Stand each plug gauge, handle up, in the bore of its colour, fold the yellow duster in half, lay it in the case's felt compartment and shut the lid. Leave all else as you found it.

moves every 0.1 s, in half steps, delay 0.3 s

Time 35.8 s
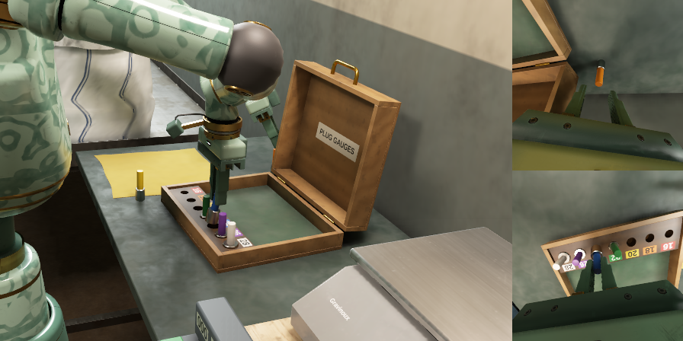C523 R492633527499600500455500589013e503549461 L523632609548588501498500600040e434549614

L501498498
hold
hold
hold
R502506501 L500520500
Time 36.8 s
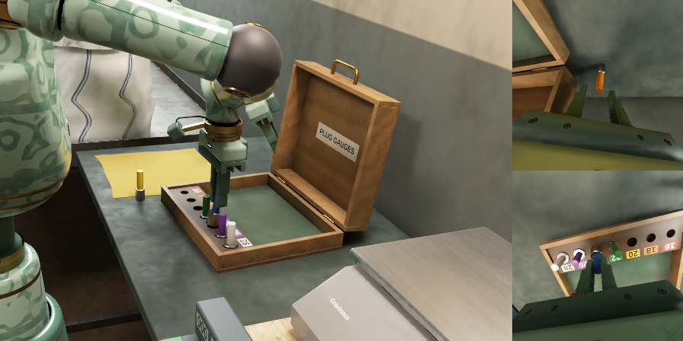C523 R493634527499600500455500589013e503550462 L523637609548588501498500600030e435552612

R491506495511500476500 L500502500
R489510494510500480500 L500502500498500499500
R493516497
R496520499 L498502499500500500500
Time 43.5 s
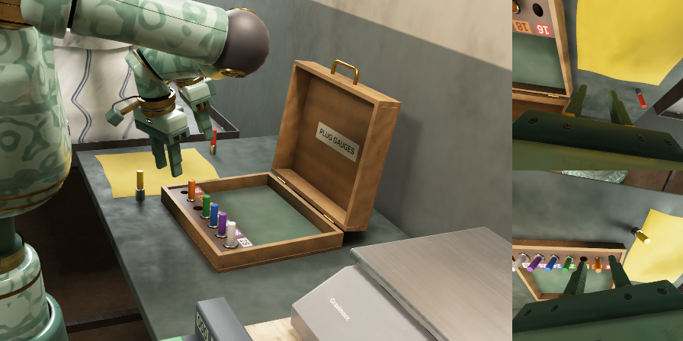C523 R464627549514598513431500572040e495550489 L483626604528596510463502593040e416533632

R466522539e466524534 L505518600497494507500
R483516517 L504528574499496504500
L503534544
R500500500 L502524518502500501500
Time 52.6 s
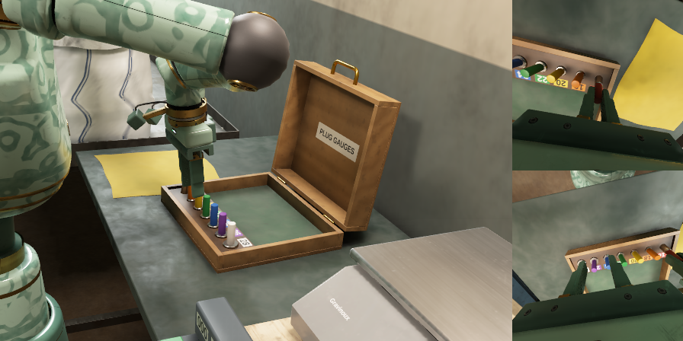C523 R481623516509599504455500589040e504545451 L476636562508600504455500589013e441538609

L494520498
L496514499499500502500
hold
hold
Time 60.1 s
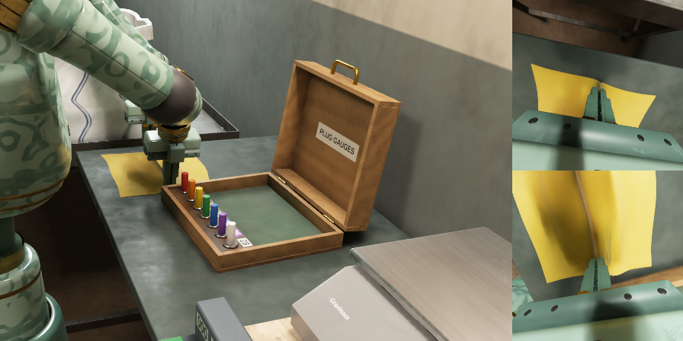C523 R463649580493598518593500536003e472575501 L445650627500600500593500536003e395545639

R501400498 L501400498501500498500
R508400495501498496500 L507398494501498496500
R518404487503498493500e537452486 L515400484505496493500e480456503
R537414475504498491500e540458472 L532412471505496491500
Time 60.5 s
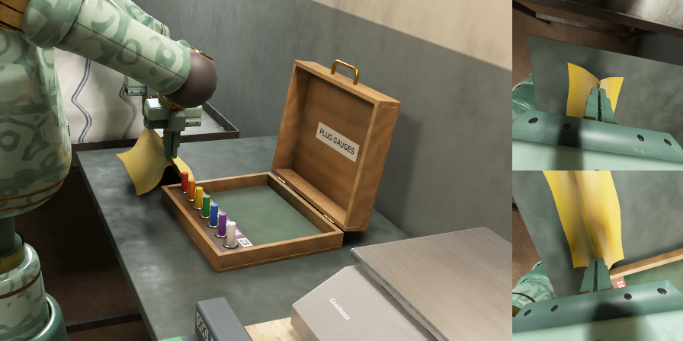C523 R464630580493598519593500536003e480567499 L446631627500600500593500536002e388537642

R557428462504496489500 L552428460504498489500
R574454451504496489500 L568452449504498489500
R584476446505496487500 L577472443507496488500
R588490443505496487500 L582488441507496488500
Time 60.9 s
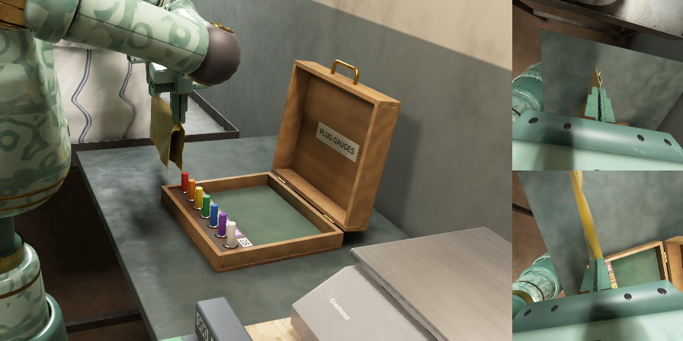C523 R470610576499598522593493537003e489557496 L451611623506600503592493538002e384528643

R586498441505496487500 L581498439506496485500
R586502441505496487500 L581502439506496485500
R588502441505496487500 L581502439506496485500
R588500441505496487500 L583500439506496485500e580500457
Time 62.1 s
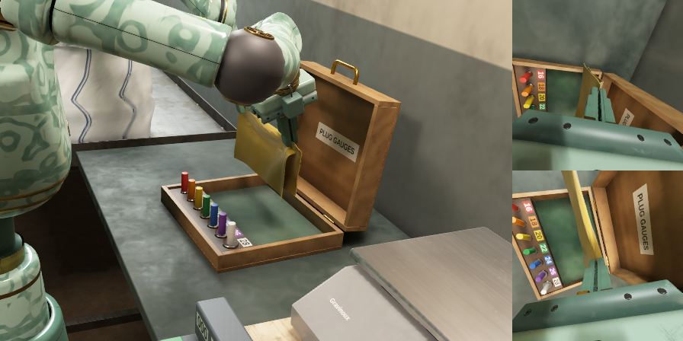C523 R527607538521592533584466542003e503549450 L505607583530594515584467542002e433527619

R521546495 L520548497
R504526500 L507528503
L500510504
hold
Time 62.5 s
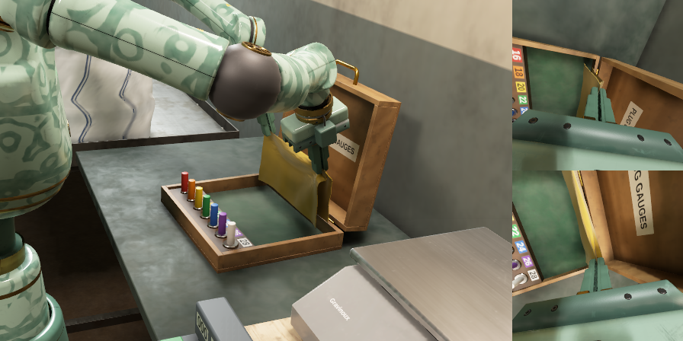C523 R540618532520592533585466542003e501554448 L517618577530594515584467542002e444538604

hold
hold
hold
hold
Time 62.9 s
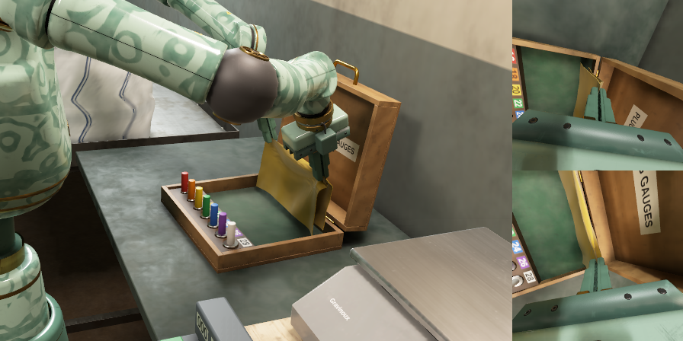C523 R539619532521592533584466542003e501555448 L517619577530594515584466542002e444539604

hold
hold
hold
hold
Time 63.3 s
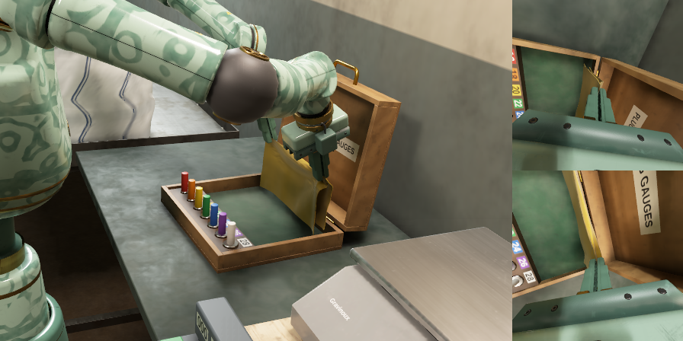C523 R539619532521592533584466541003e501555448 L517619577530594515584466542002e444539604

hold
hold
hold
hold
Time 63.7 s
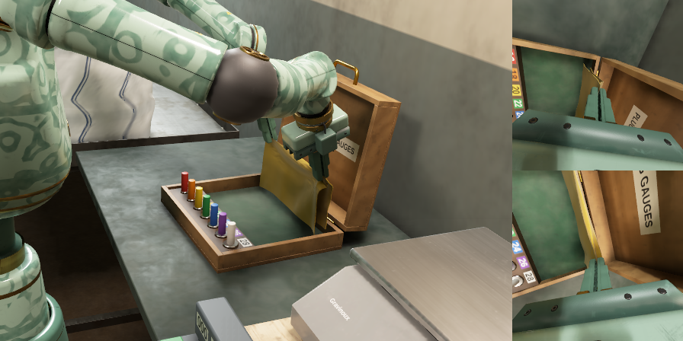C523 R539619532521592533584466541003e501555448 L517619577530594515584466542002e444539604

hold
hold
hold
hold
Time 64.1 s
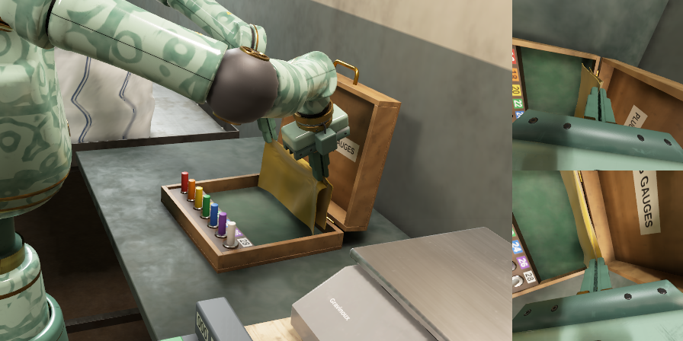C523 R539619532521592533584466542003e501555448 L517619577530594515584466542002e444539604

hold
hold
hold
hold
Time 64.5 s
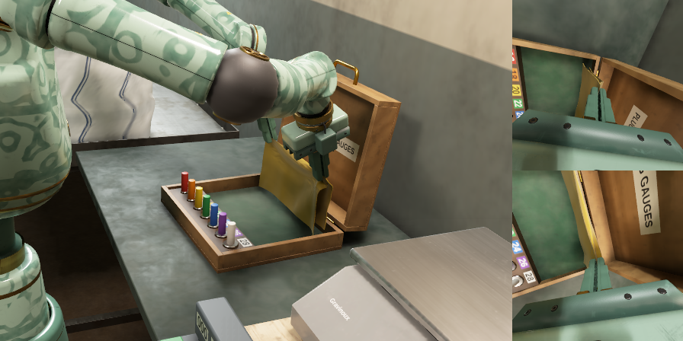C523 R539619532521592533584466542003e501555448 L517619577530594515584466542002e444539604

R488518493 L488518493
R474538488497500501500 L476538489499500502500
R468548484495500507500 L468546484497500507500
R464546482493500512500 L462548481493500512500e500520494
R458548480492500516500 L460548481492500516500
R456546479491500518500 L458546480491500518500
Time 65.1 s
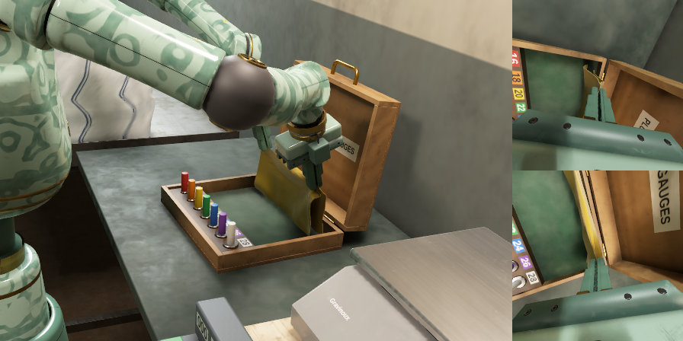C523 R536625530520593532585468542003e500557447 L514625576529595514585468542002e443541604

R456546479491500518500 L459544478491500518500
R458544480491500518500 L458544480491500518500
R458544480492500516500 L456544479492500516500
R458544480492500514500 L458544480492500514500
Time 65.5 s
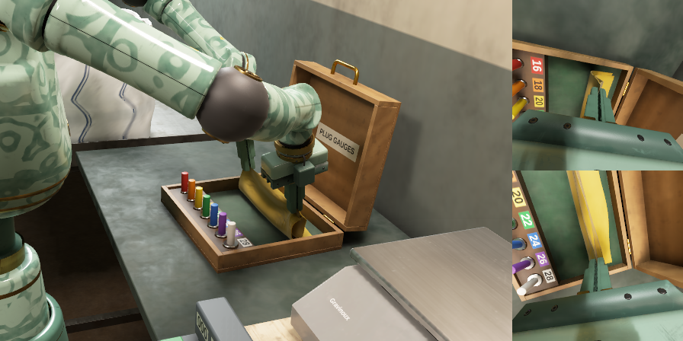C523 R526636525507597525588483544003e498561447 L504637571515599508588483544002e443548602

R460540481496500509500 L462540481
R470530484499500504513 L468532484499500504514
R482516491 L482516491499498502500
R493504497500498500500 L493504497
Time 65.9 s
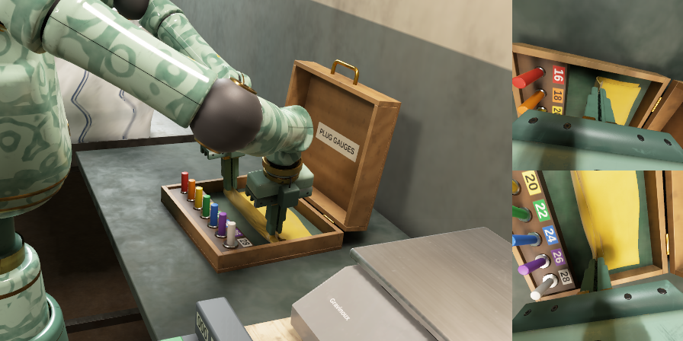C523 R517646521496598520590494544003e496565446 L495646566506600503589494544002e441555601

R496492499 L496492499
R494482498 L494482498
R497464497 L496464499
R499448497 L498448499
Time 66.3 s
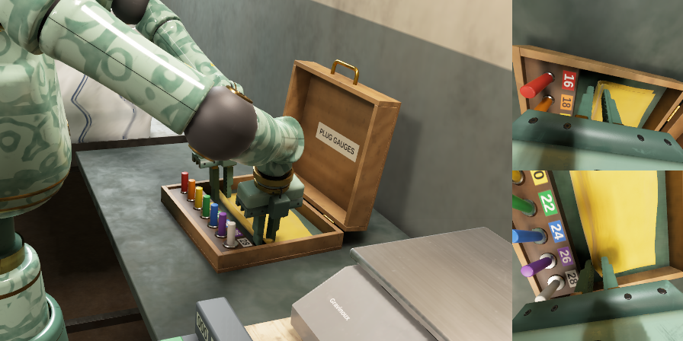C523 R515648520496598520589495545016e496566445 L493648565505600502589495545016e441555601

R497430497 L500430500501500498500e503448520
R495418490 L502418501502500494500e502436524
R490416469 L502406501506500489500
R484424447 L502400501507500488518
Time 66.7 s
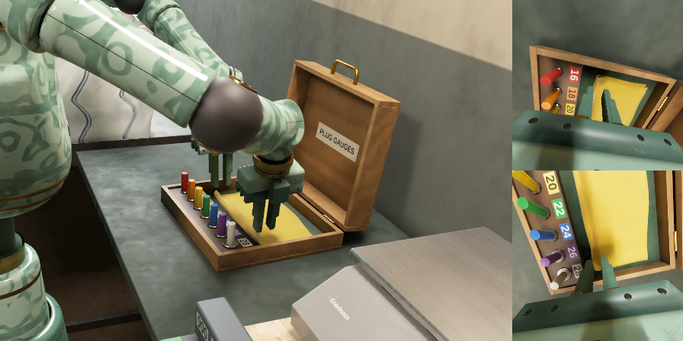C523 R514639519496598520589494545016e497563443 L492639565505600502589494545016e441551604

R478446423 L502396501508500486500
R474472409499500502540 L503396503508500484500
R472492404499500502540 L504396501510500485500
R472506408500500500536 L504396501510500485500
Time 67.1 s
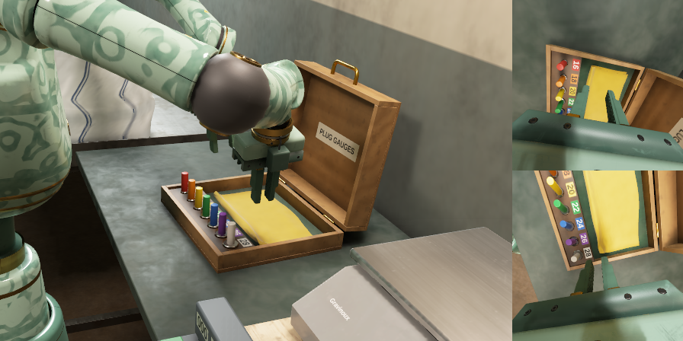C523 R511621508496598520589494545016e497551428 L493616565515599507588483545034e440532610

R480516428 L506396500509500482500
R487520455 L510396502509500482500
R493514478 L524400505511500483500
L540406502511500483500
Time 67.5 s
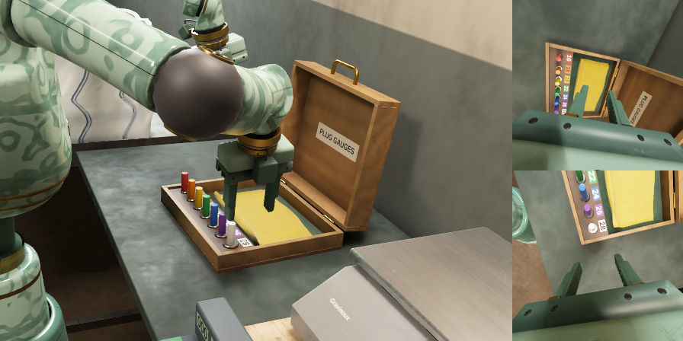C523 R506622489497598521589494545060e489548411 L494592565529595514585468543034e437516612

L563422498509500482500
L584440498509500482500
L598464496509500482500
L604482496509502482500
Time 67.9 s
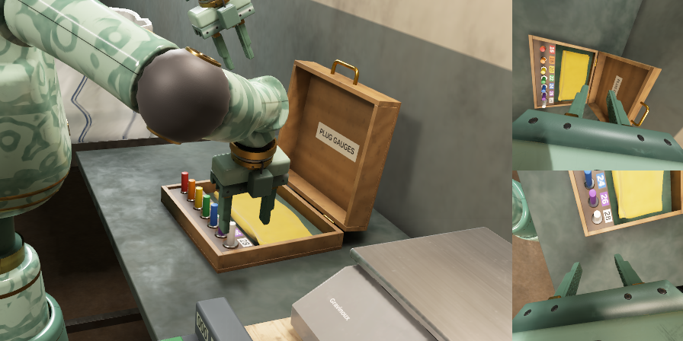C523 R505623487496598520589494545060e488548409 L503572566541589521579454540034e437505609

L606492497509502482500
R498500499 L606498497508500484500
L602502496506500485500e538534433
L594508495504502489500
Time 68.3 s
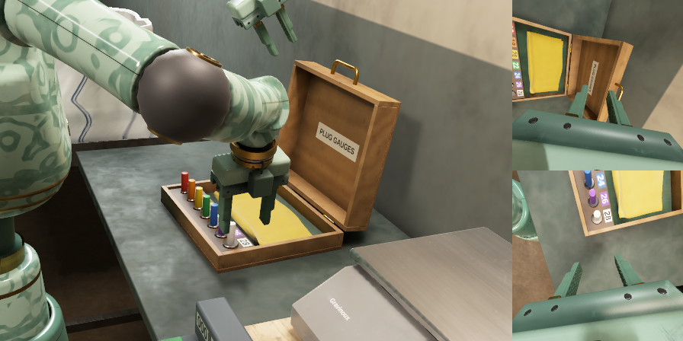C523 R505623487496598520589494545060e488548409 L523567565550582525574443537034e442507602

L572514497
L546520498501500496500
L522514500
hold
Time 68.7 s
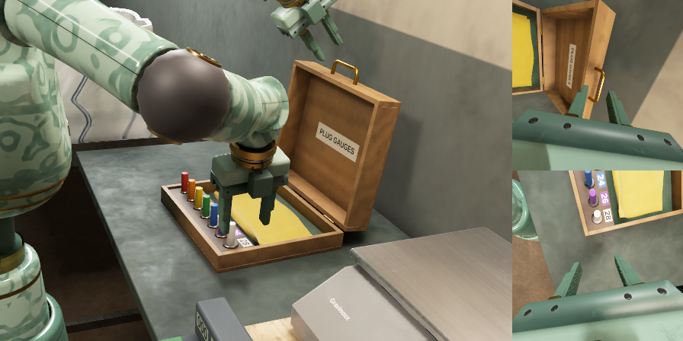C523 R505624487496598520589494545060e488548409 L544568565557577529569437534034e450515587

hold
hold
L500500500
hold
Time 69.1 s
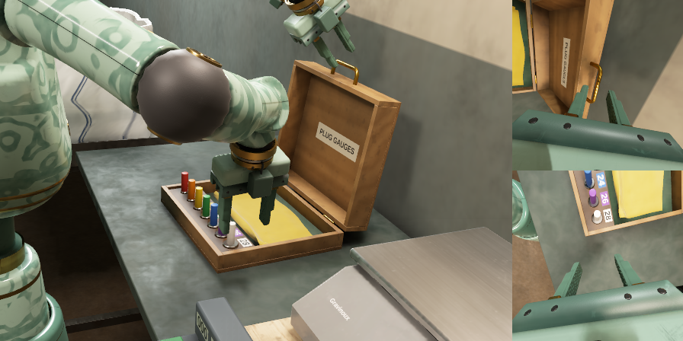C523 R505624487496598520589494545060e488548409 L548570564558576529568435534034e452520581

L504506501
L513518505
L518524509498500499490
L514522508
L509514505
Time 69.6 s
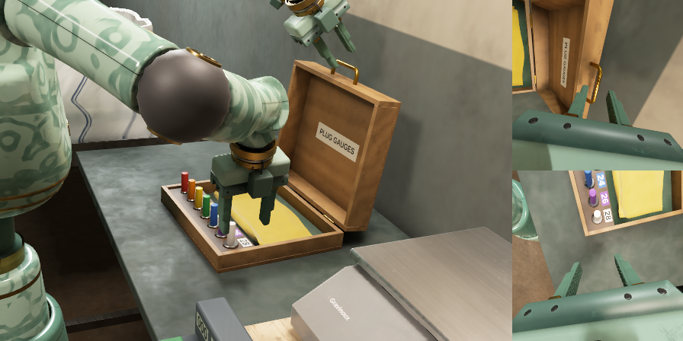C523 R505624487496598520589494545060e488548409 L549571565558576529568435534034e453522580

L506506502
L504502500500500500483
hold
hold
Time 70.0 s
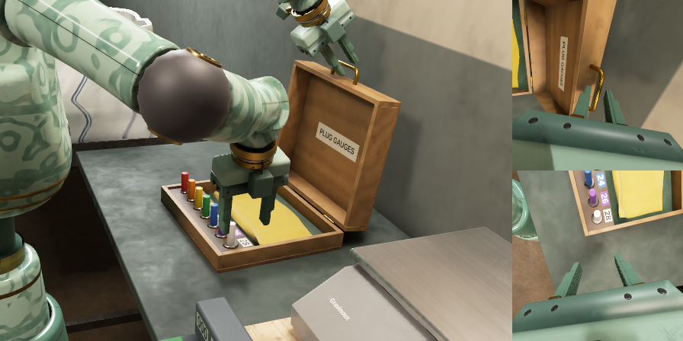C523 R505624487496598520589494545060e488548409 L552576566558577529568436535024e453525578

hold
L491496496499500502497
L474494488495500507504
L449492477492500514500
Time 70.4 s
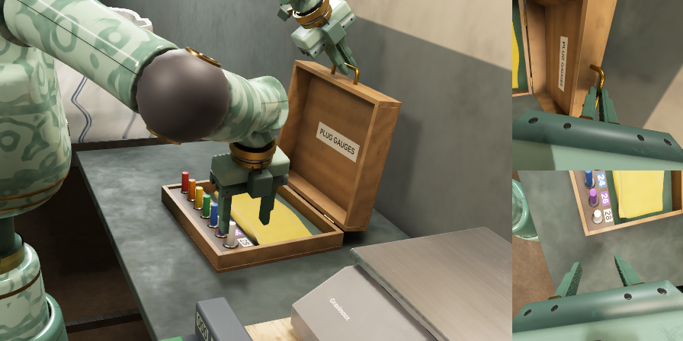C523 R505623487496598520589494545060e488548409 L552576566557577529569436534008e454526576

L424492463488500521500
L410498455486498527500e490468533
L406506454485498529500e489472528
L406514454484500530500e491480524
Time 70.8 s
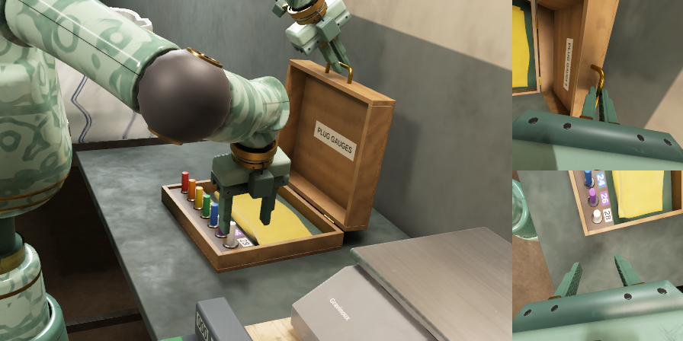C523 R505624487496598520589494545060e488548409 L545575562552582526573442536008e452521583

L408520455484500530500
L410528455485500529500
L412534456485500529500
L412542456486500527500
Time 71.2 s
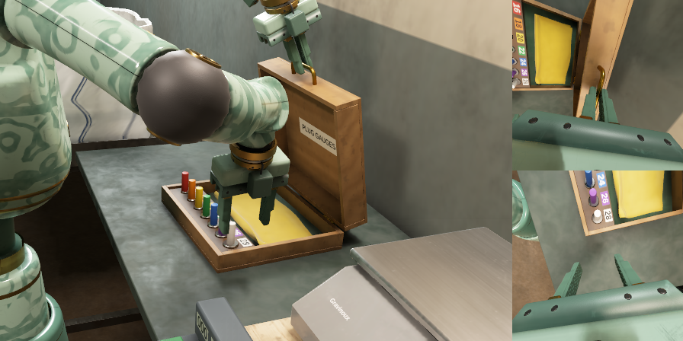C523 R505624487496598520589494545060e488548409 L525576552534593517583462541008e450516588

L417550458490500522500
L422556462492502514500
L426562464497502507500
L432568466
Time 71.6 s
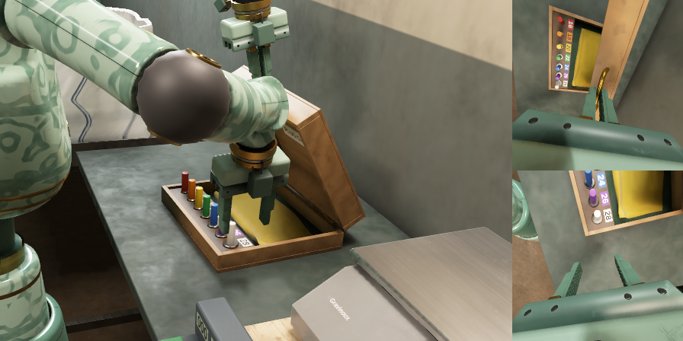C523 R505623487496598520589494545060e488548409 L506584543516598507588483545008e449518592

L437574470
L442578472
L448582474
L455586477
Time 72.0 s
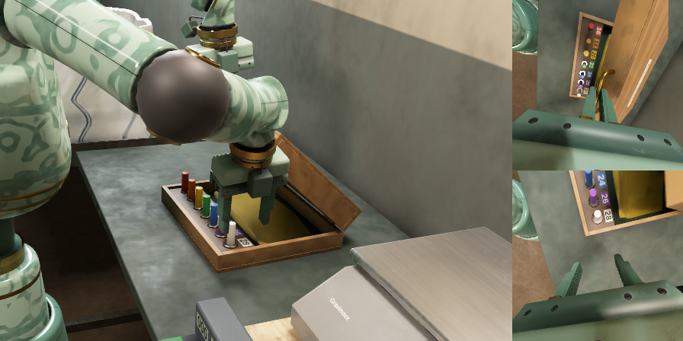C523 R505623487496598520589494545060e488548409 L490598535512599505588487545008e450524592

L460588481
L470586484
L476578489
L486562492
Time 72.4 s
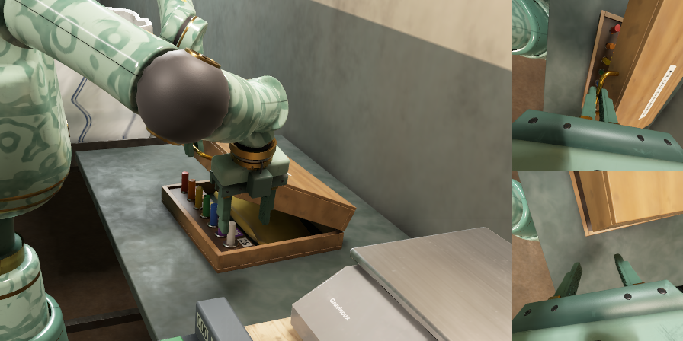C523 R505623487496598520589494545060e488548409 L480614530511599505588488545008e451531590

L491546495
L494532498
L498522499
L498514499
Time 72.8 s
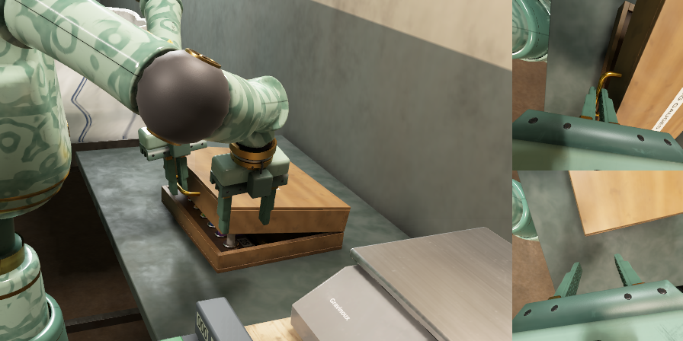C523 R505623487496598520589494545060e488548409 L474632527511599505588488545008e450545586

L500510500
L500506500
L500504500
L500504500
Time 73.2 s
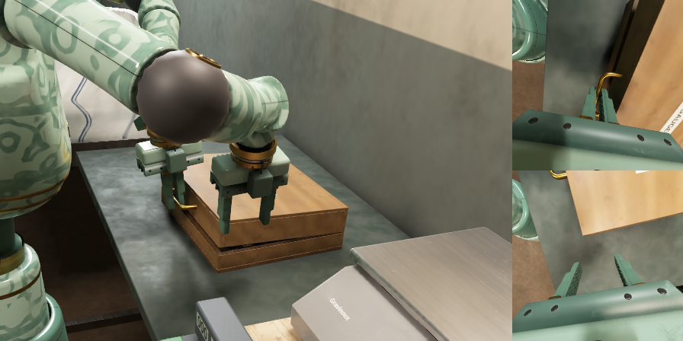C523 R505623487496598520589494545060e488548409 L473637527511599505588488545008e450548585

L500504500
L500504500
L500504500
L500504500
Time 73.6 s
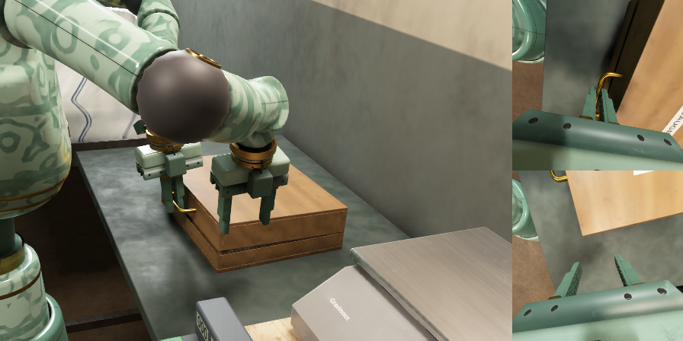C523 R505624487496598520589494545060e488548409 L473639527511599505588488545008e450549585

L500504500
L500502500
hold
hold
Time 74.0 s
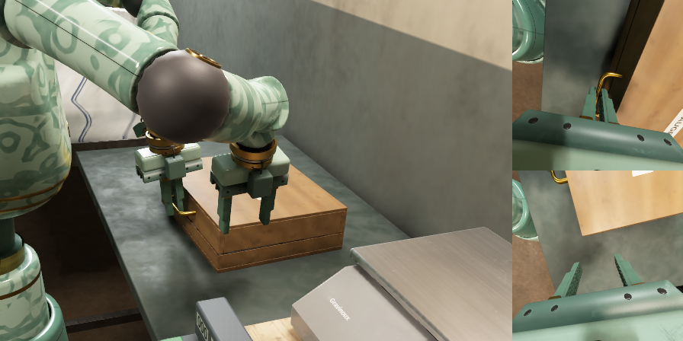C523 R505624487496598520589494545060e488548409 L473640527511599505588488545008e449550584

L502500501500502500513
L500498500
L498488499500500500500
L496472499
L494448498
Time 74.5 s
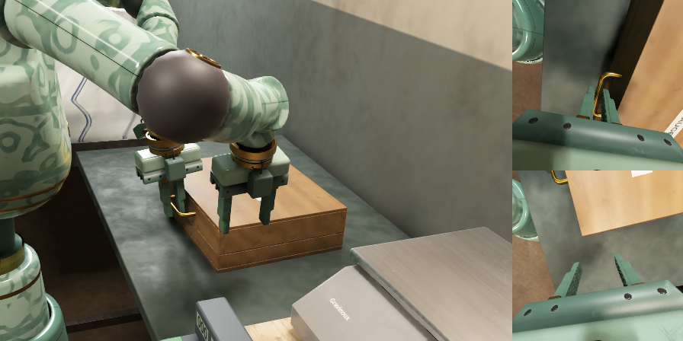C523 R505624487496598520589494545060e488548409 L473640527511599505588488545021e449550585

L491426496
L491408496
L494402498500500500529
L496418499
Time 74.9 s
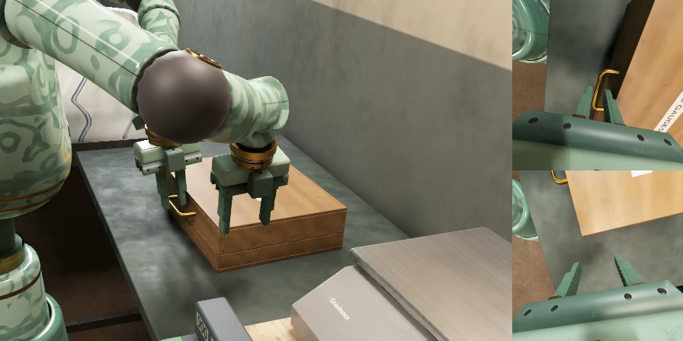C523 R505624487496598520589494545060e488548409 L472632526511599505588488545021e451542586

L496440499
L498468499
hold
hold
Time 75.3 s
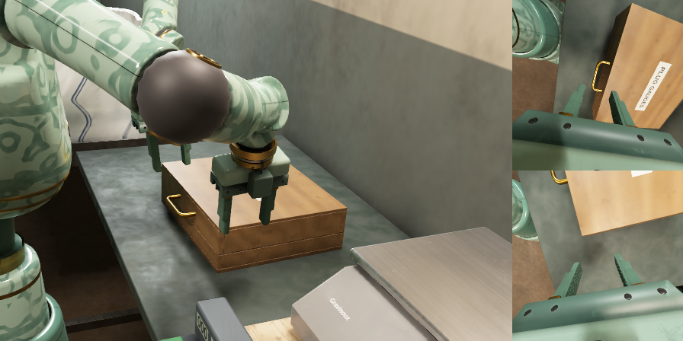C523 R505624487496598520589494545060e488548409 L471613526512599505589487545050e451529588

hold
hold
hold
hold
